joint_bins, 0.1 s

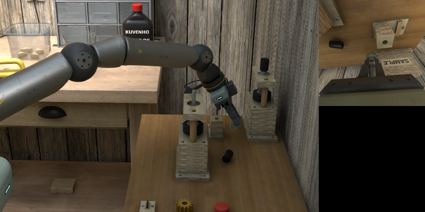R joints -41 69 -24 37 4 51 38, 755 399 79, 51 -3 -86, 5 100 0, 18. Torso joints 466. Camera 578 -954 748, -4 91 -42, 100 4 -1

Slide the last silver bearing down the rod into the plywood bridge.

126 114 128 144 127 125 124 18 128
